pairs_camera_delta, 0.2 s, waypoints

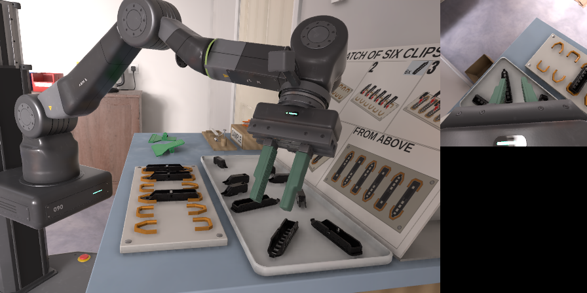R 67 63 397, -34 91 -24, -83 -17 53, 31. Camera 214, 4 -97 -24

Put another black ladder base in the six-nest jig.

position x=+15 y=+9 z=-7 rotation rx=-3.4 ry=-5.4 rz=+0.5
